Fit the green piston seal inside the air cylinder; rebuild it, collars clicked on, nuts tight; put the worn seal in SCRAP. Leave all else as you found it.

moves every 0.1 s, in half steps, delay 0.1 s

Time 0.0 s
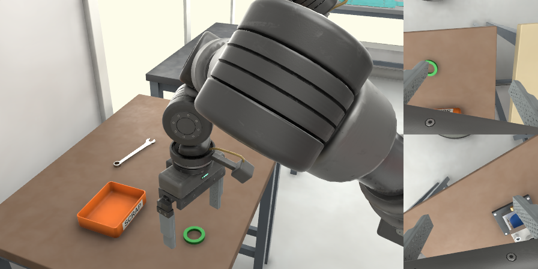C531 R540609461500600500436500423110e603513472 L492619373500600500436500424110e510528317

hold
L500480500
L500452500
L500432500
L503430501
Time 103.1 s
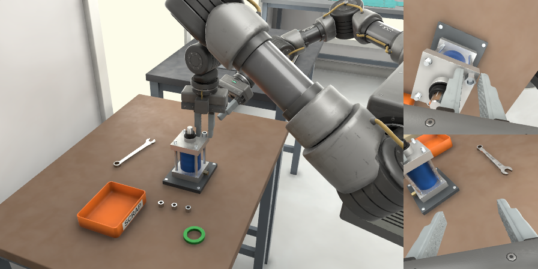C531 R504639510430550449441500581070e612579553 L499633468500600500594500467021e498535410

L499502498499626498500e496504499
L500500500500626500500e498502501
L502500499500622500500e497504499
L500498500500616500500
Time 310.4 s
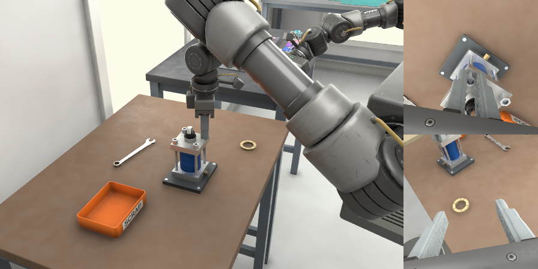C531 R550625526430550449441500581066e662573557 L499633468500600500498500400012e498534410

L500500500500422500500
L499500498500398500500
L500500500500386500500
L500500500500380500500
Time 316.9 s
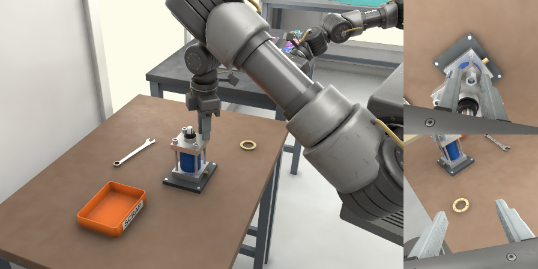C531 R550625526430550449441500581066e662573557 L498633468500600500527500404024e498535410

L502450499
L500438500
L499446498
L499468498
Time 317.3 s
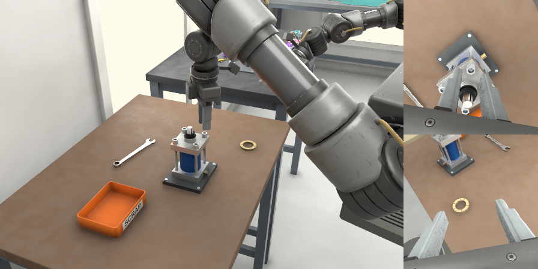C531 R550625526430550449441500581066e662573557 L499624468500600500527500404024e500530408

hold
hold
L500500500
hold
L510504509504492499540
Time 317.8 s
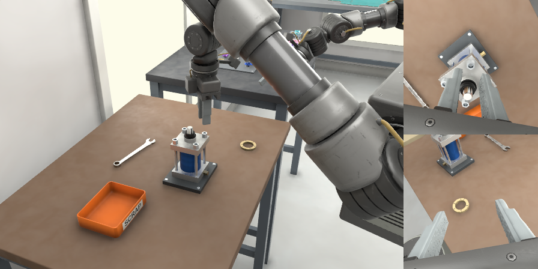C531 R550625526430550449441500581066e662573557 L499621468500600500527500404024e501528407

L526512525509478497540
L547524545517460494540
L568538563525446491538
L581548574530436488500
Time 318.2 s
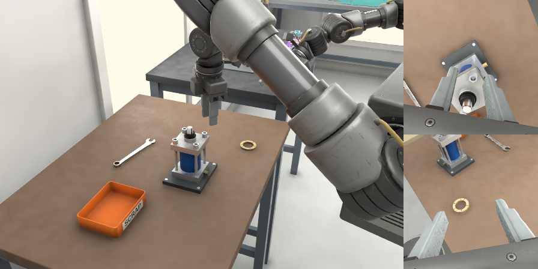C531 R550625526430550449441500581066e662573557 L504623473501600506541505409043e499531408

L584556577530430481500
L579564574530430477500e482568540
L578572572531430472500
L572576566530434471500
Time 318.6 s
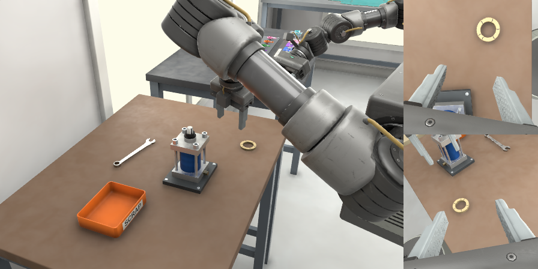C531 R550625526430550449441500581066e662573557 L518633486504597525574513435065e495544415

L559576556526440470500
L544572542521454474500
L525558523513472483500
L509540507508486493500
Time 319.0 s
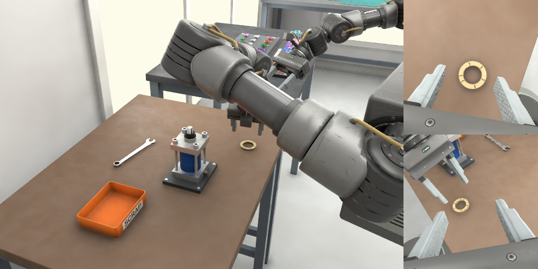C531 R550625526430550449441500581066e662573557 L531648499507589545597504476066e493562423

hold
L499506498500500500500
hold
L500500500
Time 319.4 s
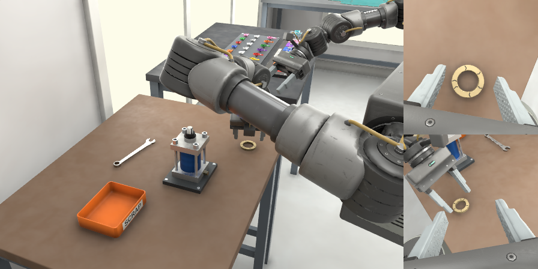C531 R550625526430550449441500581066e662573557 L533655501508587549599500485066e492567424

L500502500
L500522500
L500542500
L501534502
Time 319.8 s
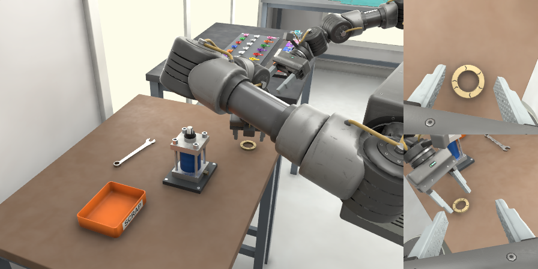C531 R550625526430550449441500581066e662573557 L533656501508587549599500485066e492568425

L500514500
hold
L499500498
hold
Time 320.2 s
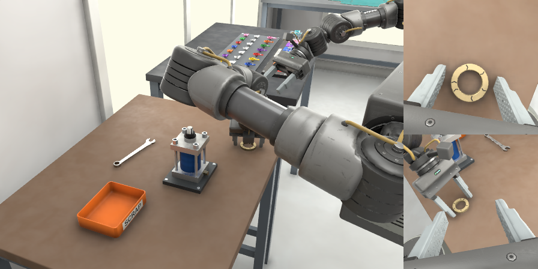C531 R550625526430550449441500581066e662573557 L533661501508587549599500485066e491572425

L500500500500500500467
hold
hold
hold
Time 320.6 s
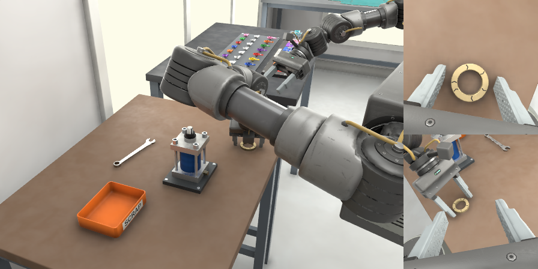C531 R550625526430550449441500581066e662573557 L533661501508587549599500485066e491572425

hold
hold
hold
hold
L497470497500496500500
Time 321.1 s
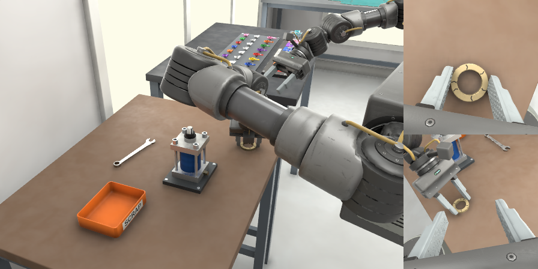C531 R550625526430550449441500581066e662573557 L533661501508587549599500485048e491572425

L489438493497490499500e504444488
L472408480495480498500
L455398463491472499500
L438398449491468499500
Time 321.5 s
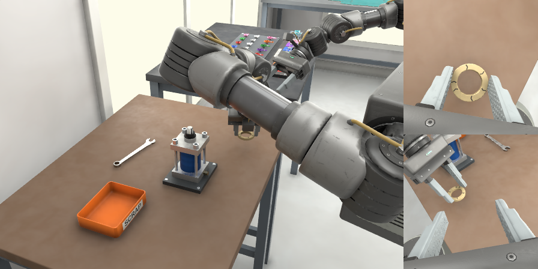C531 R550625526430550449441500581066e662573557 L531650499505587548600499492048e492563423

L427404441491466499500
L416416436493464498500
L411426431493464498500e486438422
L407436426494464500500
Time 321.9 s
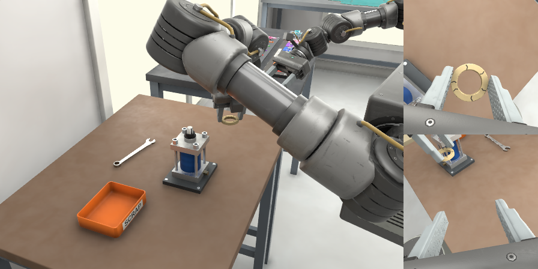C531 R550625526430550449441500581066e662573557 L514629486494590543598498518048e489547409

L403444421494464500500
L400460418494466502500
L396470420496466501500
L393482416499464503500e480492418
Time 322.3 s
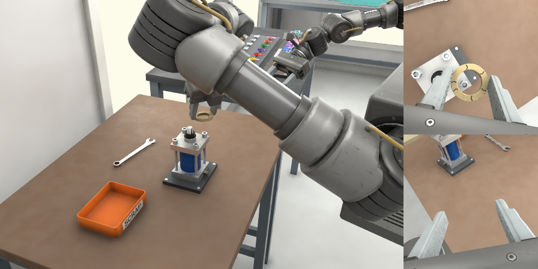C531 R550625526430550449441500581066e662573557 L495619470483591537591499542048e485539392

L395492418499464503500
L395506416499464504500
L397518417499464504500
L400534418501466504500e478530436
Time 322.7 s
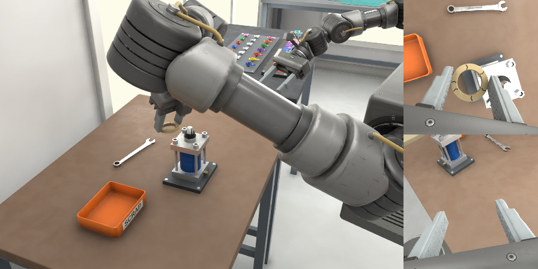C531 R550625526430550449441500581066e662573557 L473618453473591531577501563048e480540375

L401546422504466505500e479536440
L406558425504466505500
L413570431505466507500
L422584438505466507500
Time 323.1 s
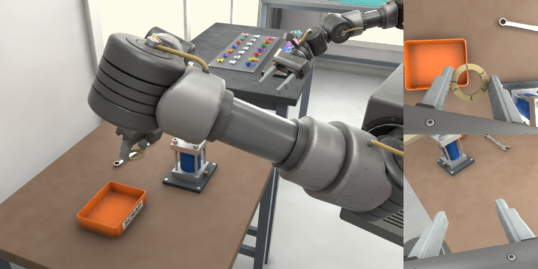C531 R550625526430550449441500581066e662573557 L453628437464590526560501580048e475547363

L433592447506466506500
L455586463506474506500e483552493
L476572481504482505500
L492540494501490504500
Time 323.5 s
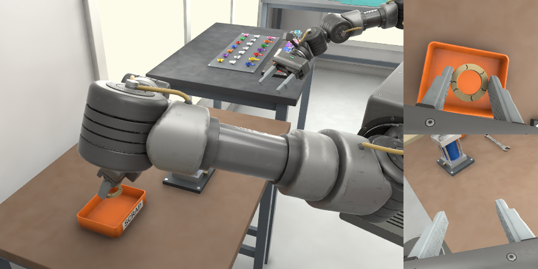C531 R550625526430550449441500581066e662573557 L441646428455587520542500591048e471559358

hold
hold
hold
hold
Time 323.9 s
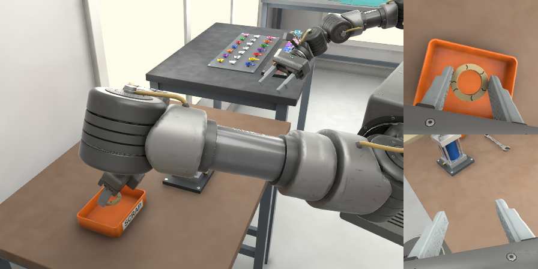C531 R550625526430550449441500581066e662573557 L441649427454587519539500592048e470562359

L502522499
L504544499
L504556499
L500548500
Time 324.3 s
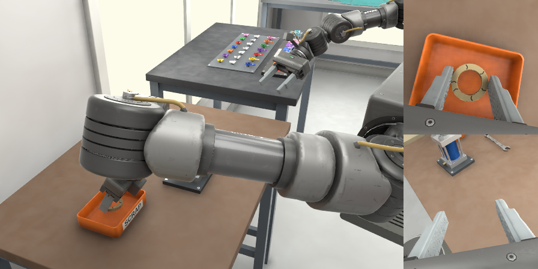C531 R550625526430550449441500581066e662573557 L441655427454587519539500592048e469565360

L500530500
hold
hold
hold
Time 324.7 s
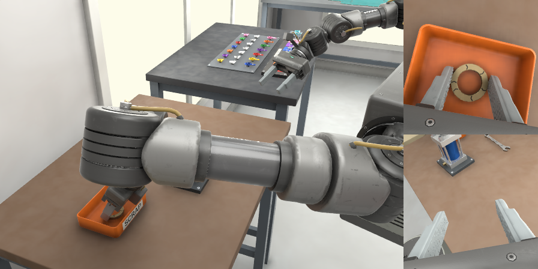C531 R550625526430550449441500581066e662573557 L441660427454587519539500592048e468569361

L500500500
L500500500500500500514
hold
hold
hold
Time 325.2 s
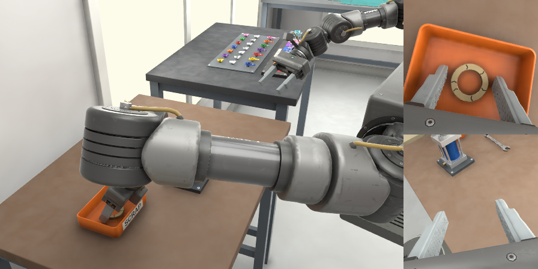C531 R550625526430550449441500581066e662573557 L441660427454587519539500592062e468569361

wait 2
L500478500
L500456500
L500442500
L504440499
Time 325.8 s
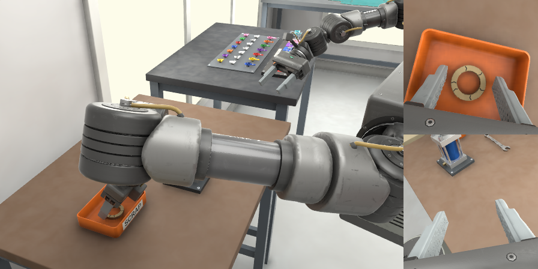C531 R550625526430550449441500581066e662573557 L441656427454587519539500592062e469567360

L514432493
L528424488
L542420481
L548420479
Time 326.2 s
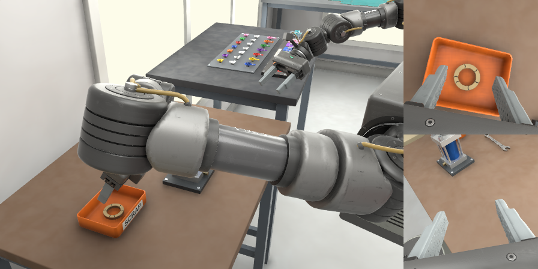C531 R550625526430550449441500581066e662573557 L444642426454587520539500592062e471559357

L542434481
L530452488
L514476493
L504492499
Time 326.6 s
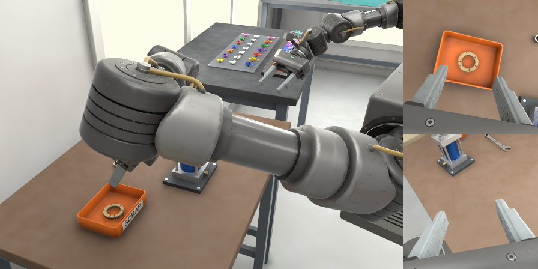C531 R550625526430550449441500581066e662573557 L452628422454586520539500592062e474551353

hold
hold
hold
hold
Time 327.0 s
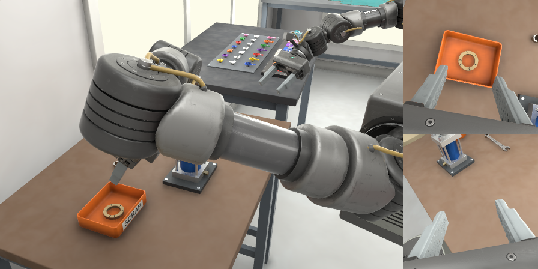C531 R550625526430550449441500581066e662573557 L453627422454587519539500592062e475550353

hold
hold
hold
hold
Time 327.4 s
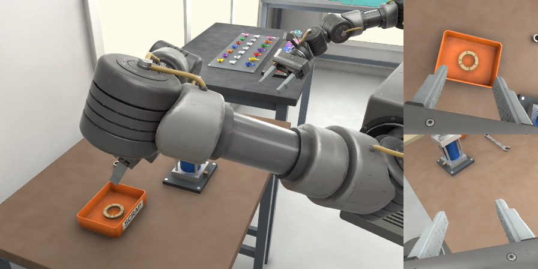C531 R550625526430550449441500581066e662573557 L453628422454587519539500592062e475550353

hold
hold
hold
hold
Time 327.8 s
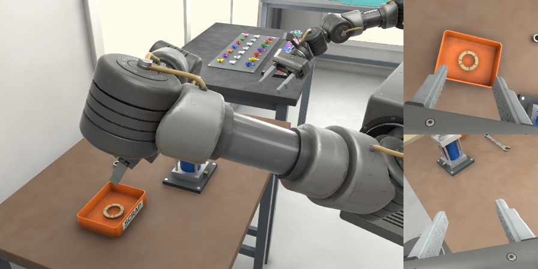C531 R550625526430550449441500581066e662573557 L453628422454587519539500592062e475550353

done
